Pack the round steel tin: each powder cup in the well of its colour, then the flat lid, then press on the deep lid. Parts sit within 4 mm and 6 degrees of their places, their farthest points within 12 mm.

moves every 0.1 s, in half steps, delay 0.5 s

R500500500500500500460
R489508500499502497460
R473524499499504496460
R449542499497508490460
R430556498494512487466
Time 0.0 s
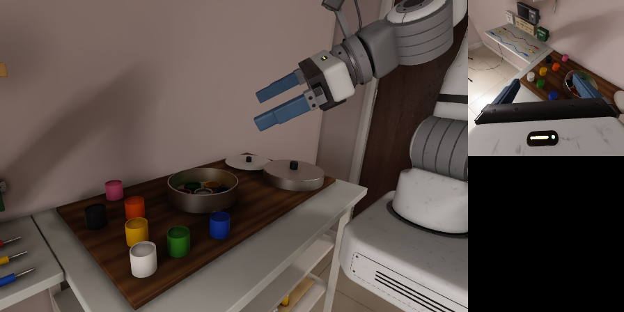C517 R508513353415549519508477597110e622432384

R422566498491512488500
R420570499489512490500
R420568499486512491500
R420568499486512493500
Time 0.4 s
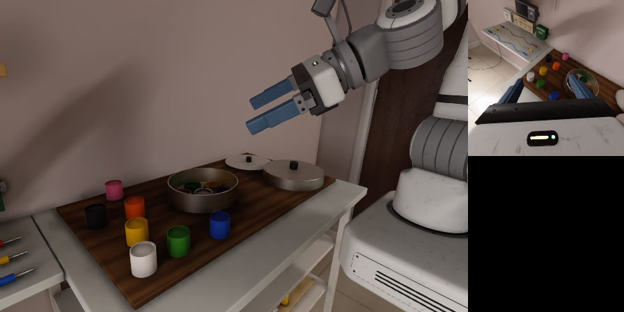C517 R502518352418553521510478597085e614431378

R422570498485512495500
R422572498485510495500
R424574498485510495500
R426576499485510495500
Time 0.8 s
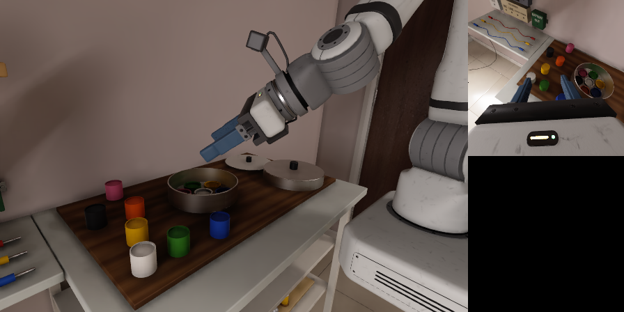C517 R485533352425562524518485597060e590433367

R439568497487508495500
R458556498491504497500
R477538498494502498500
R492524499499502497500
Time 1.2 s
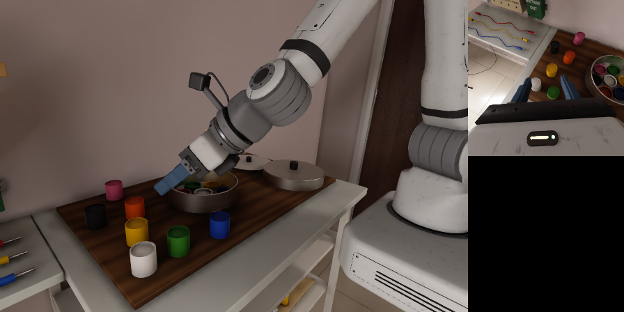C517 R467550352430568523526494596060e568441360

R498510499
hold
hold
hold
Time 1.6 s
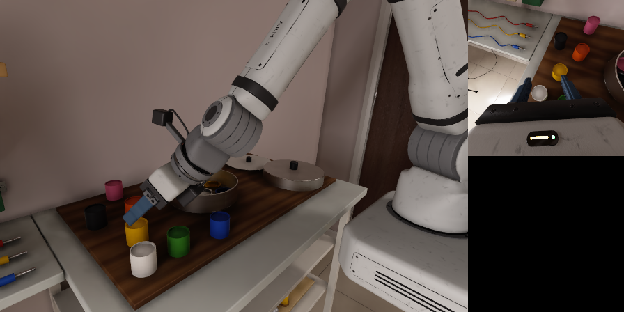C517 R458563352433572520530500595060e554449358

hold
R506518483
R510536467
R507548469
R504550482500500500489
R503540492
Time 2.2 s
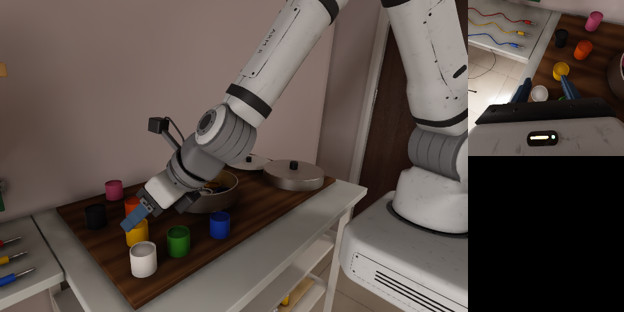C517 R457564352434572521530500595060e553450357

R501526496
R502512501
hold
hold
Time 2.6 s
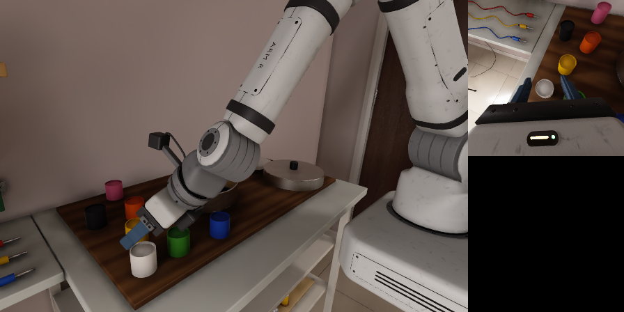C517 R459572346434572521530500595060e548455353

R500498500500500500487
hold
hold
hold
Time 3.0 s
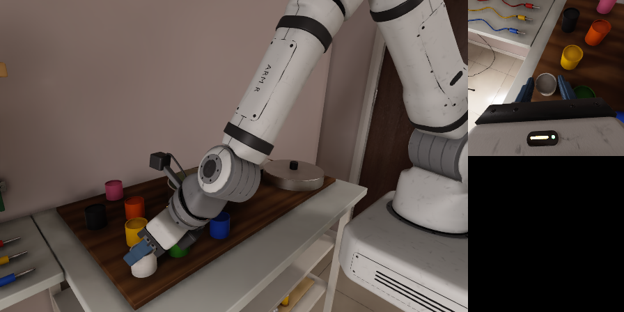C517 R459577346434572521530500595049e546457352

hold
hold
hold
R500500500500500500490
hold
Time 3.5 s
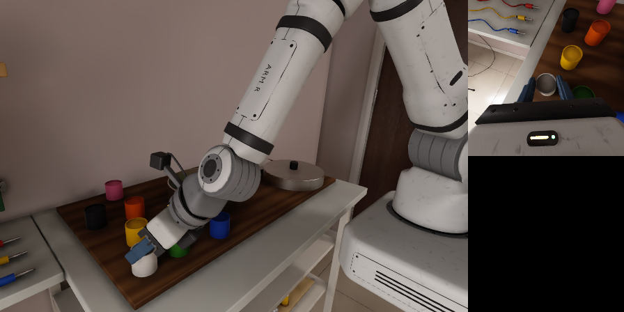C517 R459577346434572521530500595043e546456352

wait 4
R500490500
R500476500
R502448511500502500500
R507428528500506500500
R513430553500510500500
R517444576500512500500
R521462590500512500500
R524476598500512500500
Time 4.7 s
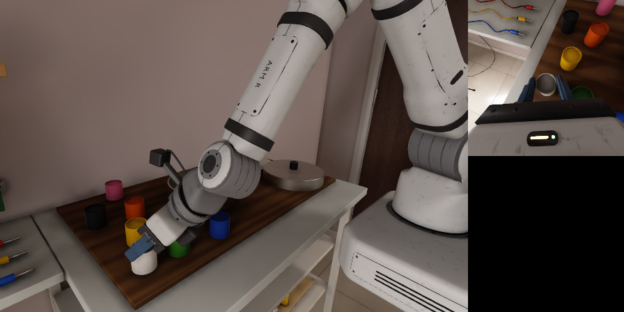C517 R459573346434572521530500595043e549453353

R524488600500514500500
R524494600500514500500
R525498601502514501500
R525502601502514501500
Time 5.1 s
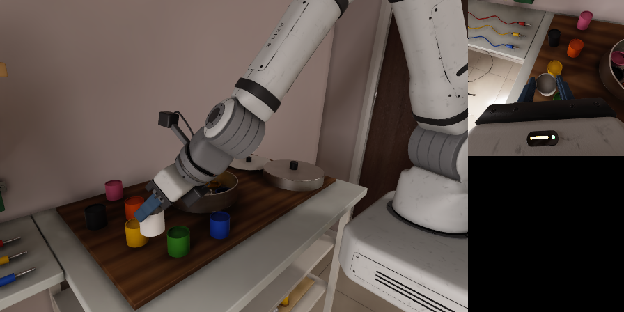C517 R462559359435572526537500593043e559445362

R524504600501514498500
R524504600500514500500
R524504600500514500500
R524506598502512501500
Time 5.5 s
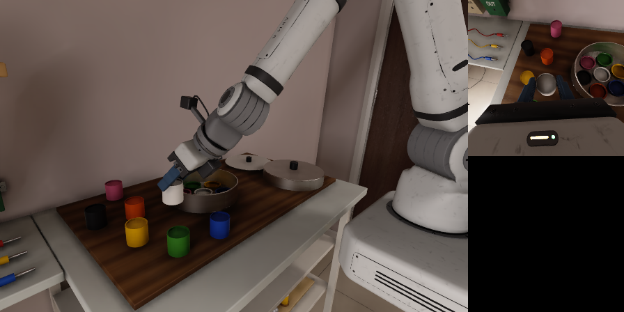C517 R467557381438572531546501589043e563442371

R520508586502510501500
R516508567500508500500
R510508542
R507510522
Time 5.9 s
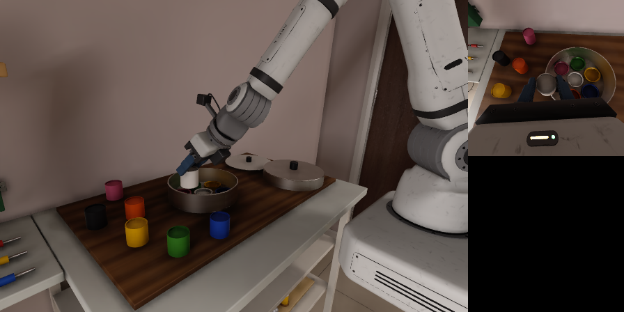C517 R473558403442572538555501584043e564442379

R504510508
R501506503
R500502500
hold
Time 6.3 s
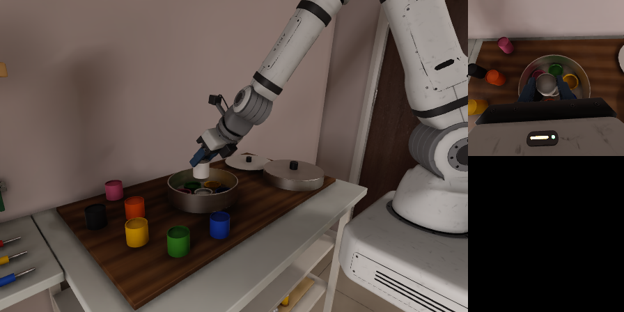C517 R477560420444572542560500580043e563442385

hold
R500524500
R500546500
R497552501
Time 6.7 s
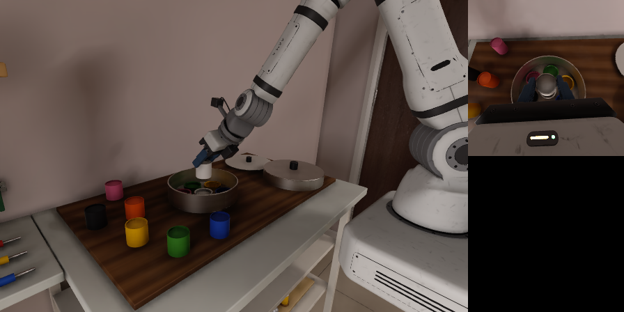C517 R477561422445572542560500580043e562443386

R500542500
R502532501
R502524501
R500518500
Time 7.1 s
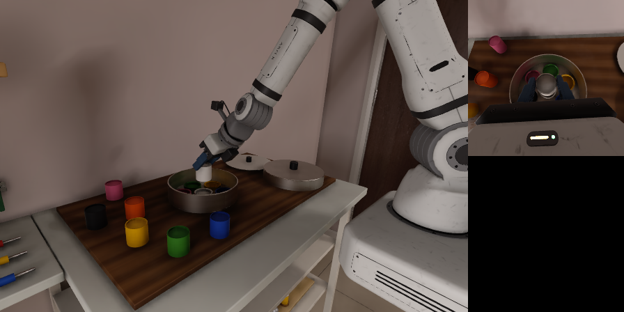C517 R477567422445572542560500580043e558445387

R500516500
R500508500
hold
hold
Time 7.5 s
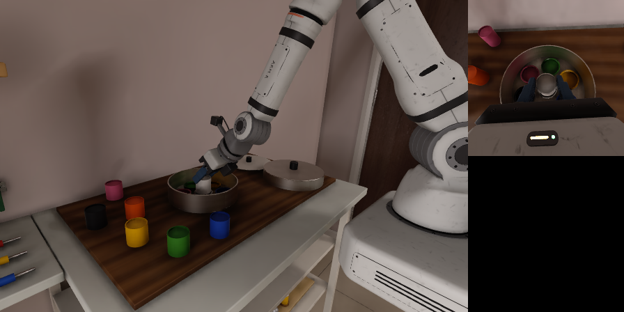C517 R477574422444572542560500580043e552449388

R500502500501502498510
R500502500501502498507
hold
hold
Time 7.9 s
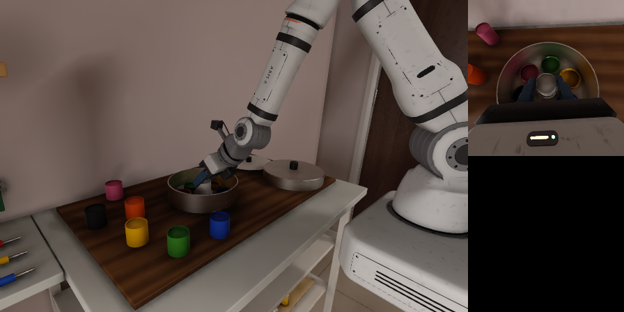C517 R477576422444571542560501580043e551450388

R500496500
R502474501
R497452497
R474452478
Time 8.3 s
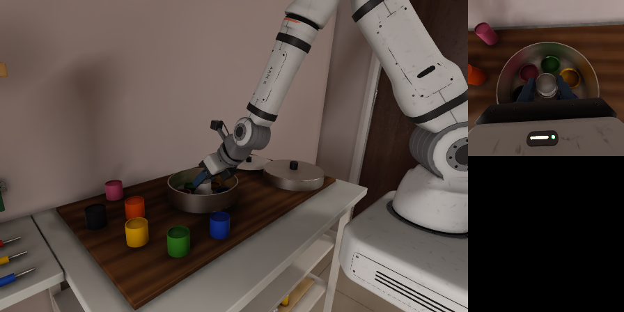C517 R477576422445572543561500579050e550451388

R448468456498498499510
R427484442
R421492436500500500500
R420496433
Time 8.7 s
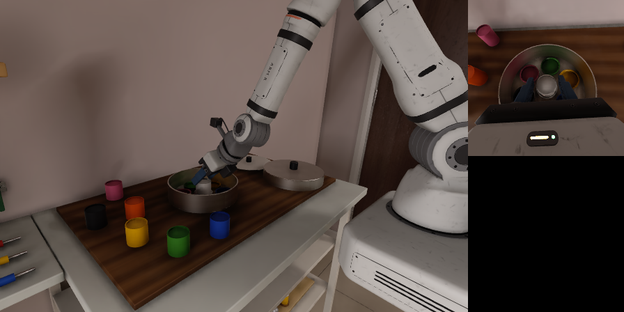C517 R477571422445572543561500579050e554448387

R420498433
R421498436
R423502436
R436506447
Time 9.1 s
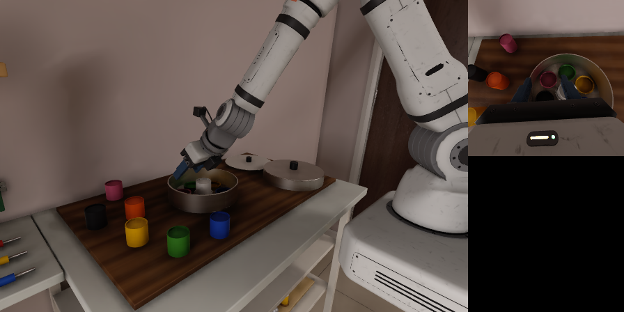C517 R463566411445572542561500580060e551449381

R452508462
R473508480
R490508492
hold
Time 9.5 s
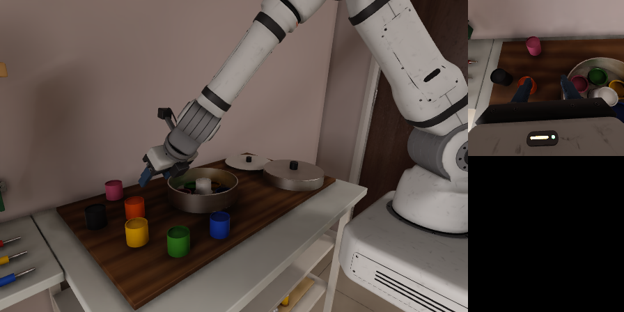C517 R446566396445572543561499579060e542456373

R500502500
hold
hold
R503520499
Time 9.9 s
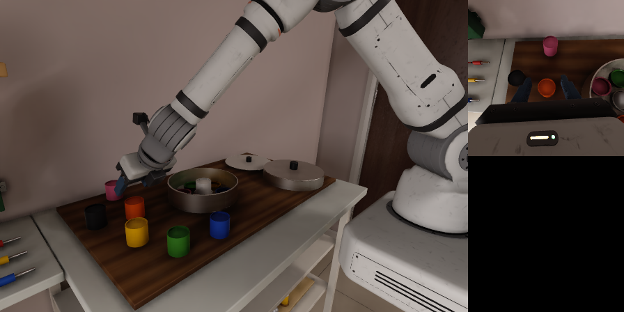C517 R439568391445572542561499579060e538461370

R504540499500500500489
R503542499
R500528500
R500514500
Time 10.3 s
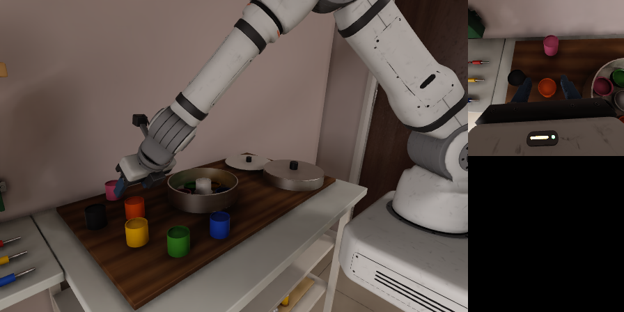C517 R439569391445572542561500579060e537461370

R500504500
hold
R502498501500500500487
R500500500
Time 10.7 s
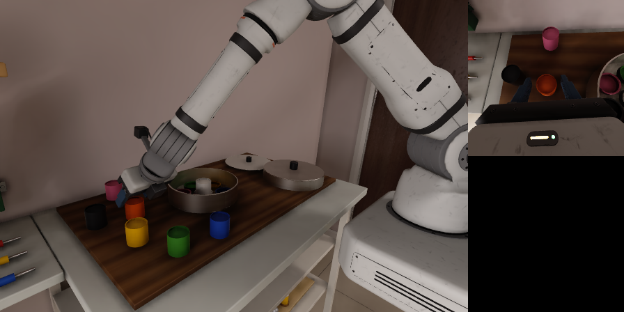C517 R439576391445572542561500579050e534465370

R500500500
hold
hold
R500500500500500500490
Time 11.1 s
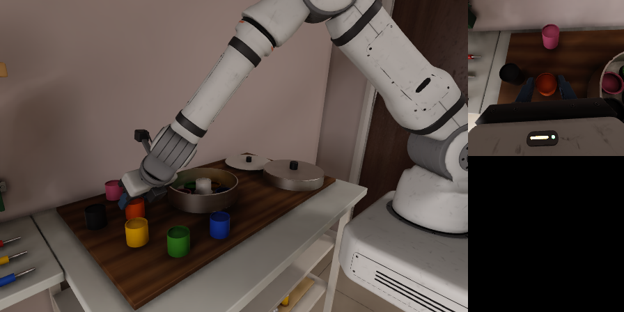C517 R439577391445572542561500579043e534465370

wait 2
R500490500
R502478501
R515454505
R532440512
R552440521
R570456529
R581468534
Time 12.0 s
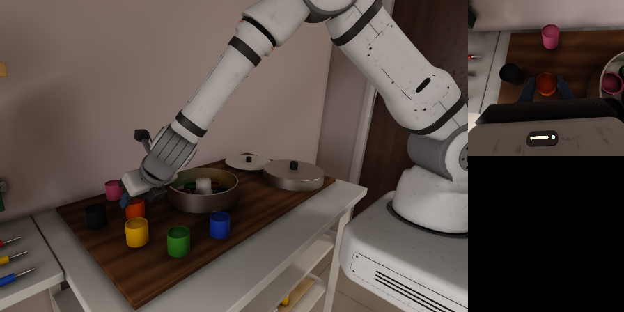C517 R439576391445572542561500579043e535464370

R587476536
R589484536
R587488536
R586492537
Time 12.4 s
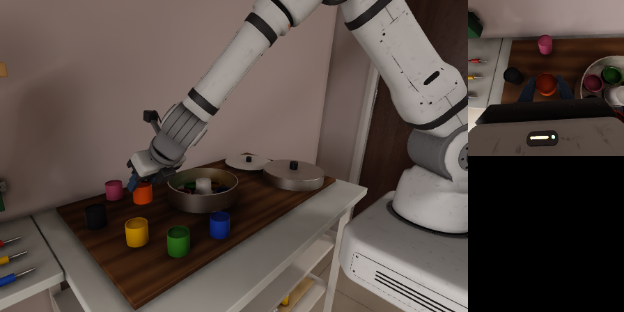C517 R448564394445572542561500580043e546453373

R585496535
R574506531
R559512525
R535516515
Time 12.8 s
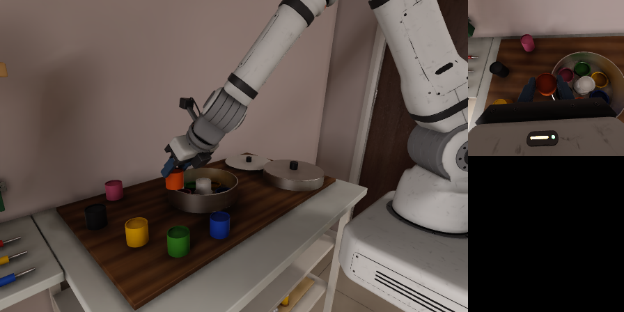C517 R467559402445572542560500580043e560444377

R515516505
R504512501
R502508501
hold
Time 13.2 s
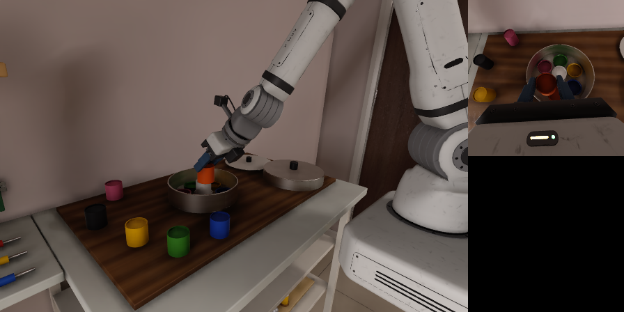C517 R484559409445572542560500580043e568439379

hold
hold
R498522499
R500542500
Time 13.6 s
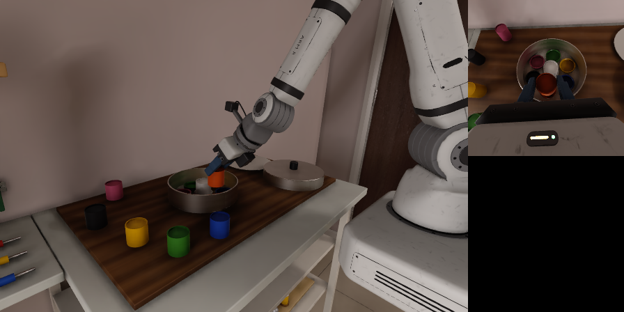C517 R487562410445572542561500580043e567440380

R500548500
R500538500
R500530500
R500522500
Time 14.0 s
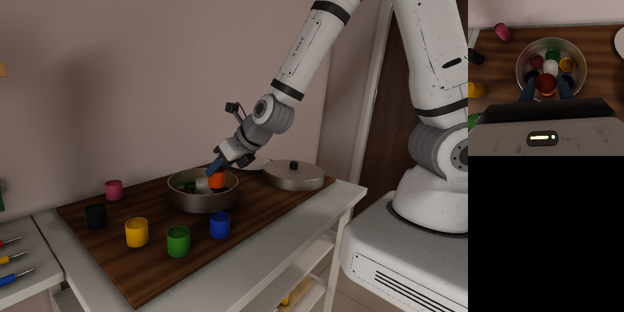C517 R487564410445572542561500580043e565441380

R502516501
R502512501
R500508500
hold
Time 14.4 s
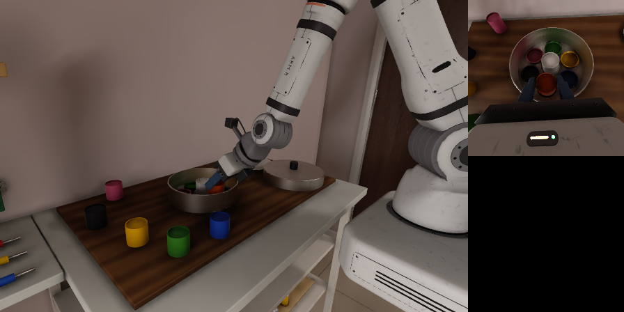C517 R487573410445572542561500580043e557446381

hold
R500500500500500500500
hold
hold
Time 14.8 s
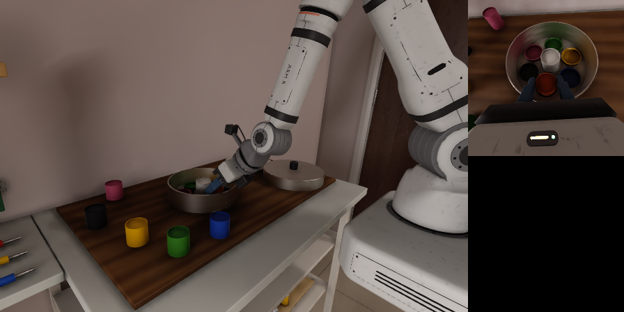C517 R487576410444572542560500580043e554447381

hold
R500500500500500500510
R500500500500500500507
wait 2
R500490500
R500468500
R498454487
R489460454500496500500
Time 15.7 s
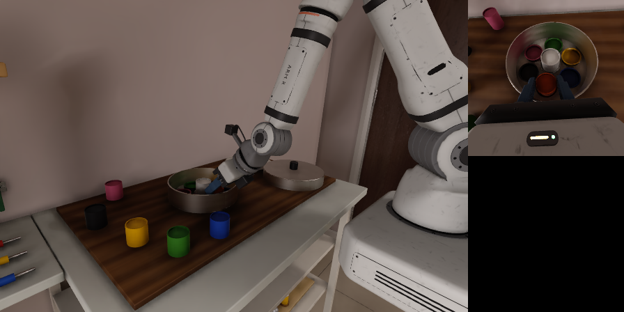C517 R487576410444572542560500580049e554447381

R476474424500494500510
R468484406499492497500
R469492397499488497500
R468496393498486499500
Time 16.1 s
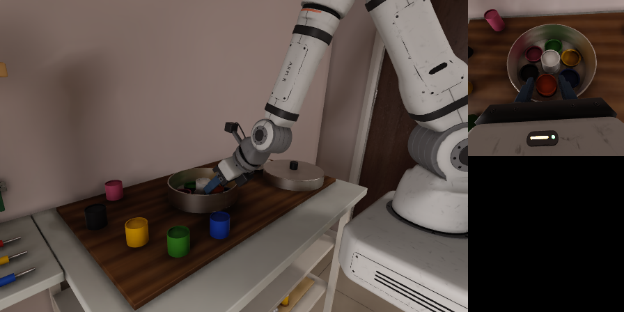C517 R487572410444572542561500580050e559444380

R468498395498488499500
R468500395500488500500
R471502403500490500500
R477506422498492499500
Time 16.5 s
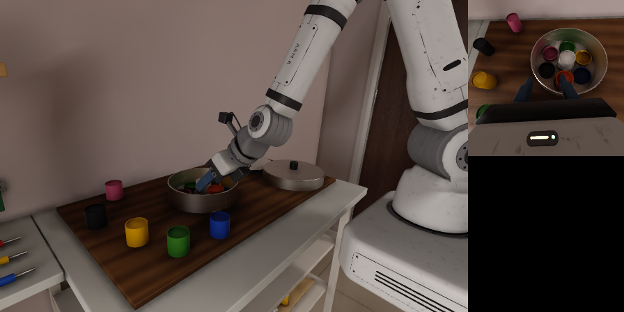C517 R482566393443572539557500582060e561443371

R483508447498494499500
R491510473
R497510490
hold
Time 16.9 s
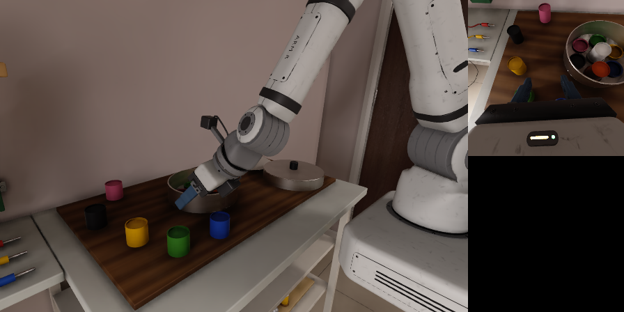C517 R475566370440573534549499587060e558445361

hold
hold
R500522500
R500542500500500500489
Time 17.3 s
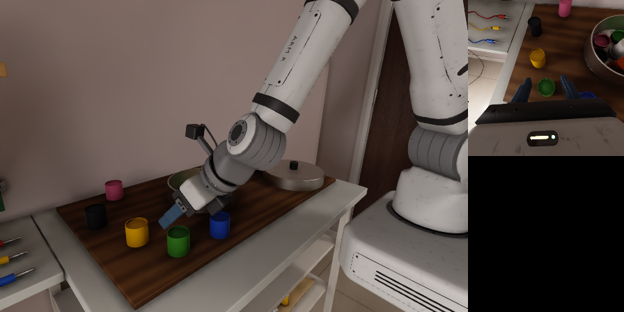C517 R472568360440573532546500589060e556448358

R500542500
R502528501
R502514501
hold
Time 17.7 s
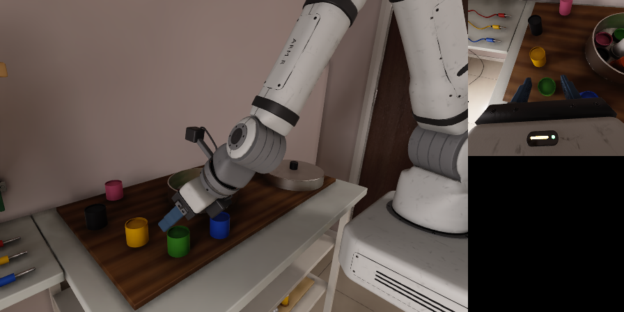C517 R472569360439573531546500589060e555449357

hold
R500500500500500500487
hold
R500500500
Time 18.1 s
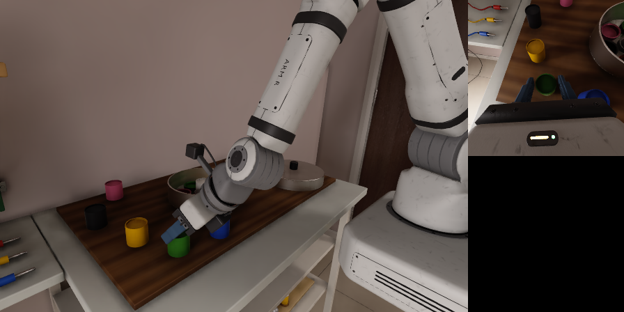C517 R472577360439573531546500589049e550452355

hold
hold
R500500500500500500490
hold
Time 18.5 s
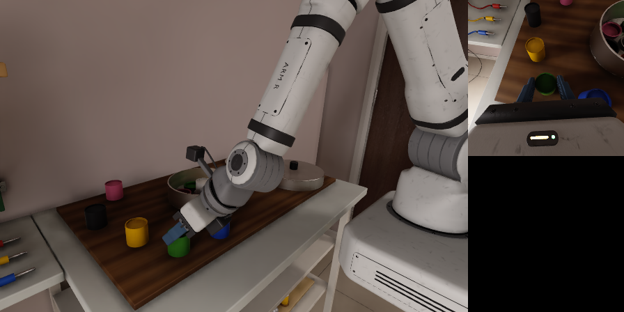C517 R472577360439573531546500589043e550452355

hold
R500488500
R501474504
R499454525500502500500
R497442550500504500500
R494448576500506500500
R494462593500508500500
R493476604500508500500
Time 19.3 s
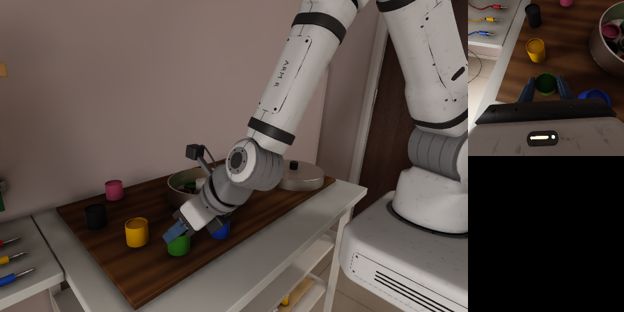C517 R472575360439573531546500589043e552451356

R494484606499508502500
R494488606499508502500
R494492606502508501500
R494492606502508501500
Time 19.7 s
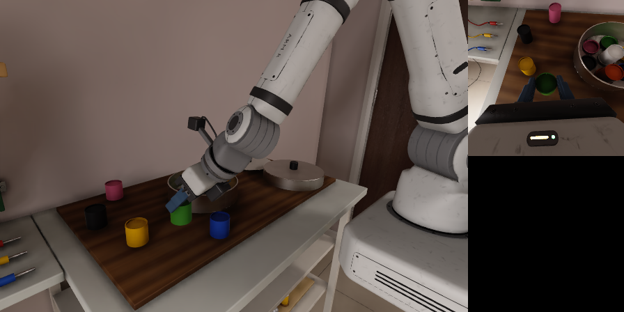C517 R471564375441573534550500587043e558445366

R494494606500508500500
R494496606500508500500
R493496604502506501500
R493498589502506501500
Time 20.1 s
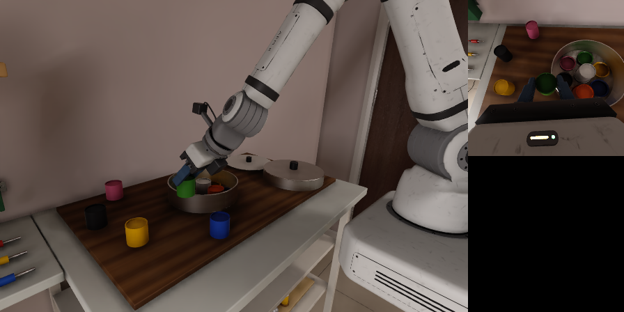C517 R469562399443573537554500584043e559444376

R496502571
R498506546500502500500
R499506525500502500500
R501506509
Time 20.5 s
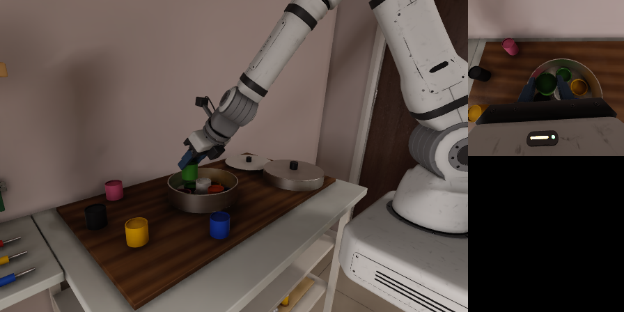C517 R468561422445573540559500581043e558445386

R499506502
hold
hold
hold
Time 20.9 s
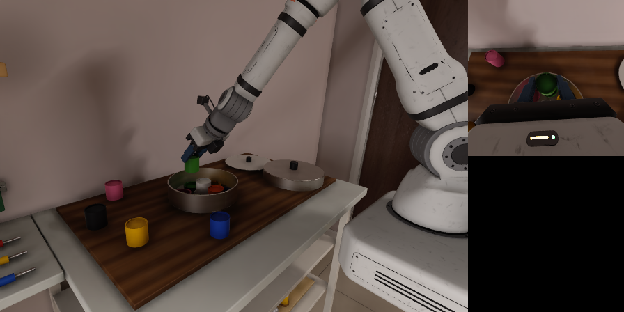C517 R467562433446573541561500580043e556447391

hold
R502522501
R504542501
R502546501
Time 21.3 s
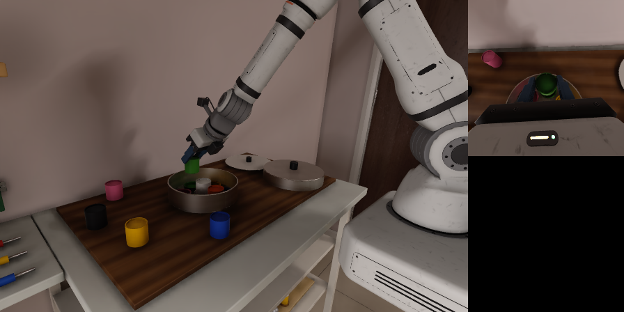C517 R467563434446573541561500579043e556448392

R503538499
R503530499
R500522500
R500516500
R500512500
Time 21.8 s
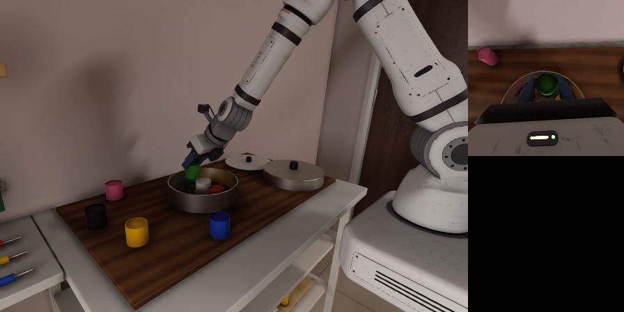C517 R468570434446573541561500579043e551451393

R500506500
R500502500
hold
hold
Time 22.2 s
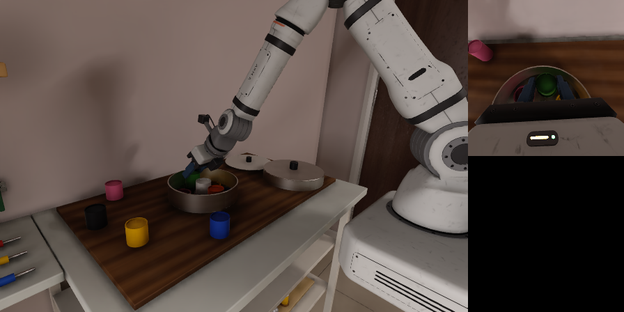C517 R468575434445573541561500579043e548454394

R500500500500500500510
R500500500500500500507
hold
hold
R500486500
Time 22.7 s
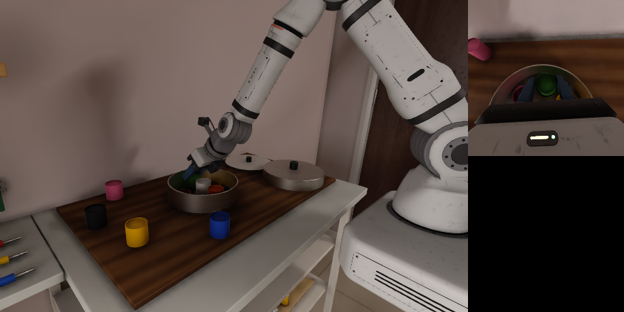C517 R468576434445573541561500579043e547454395

R500460500
R483450494500494500500
R454462481501484498500
R428478474499476497510
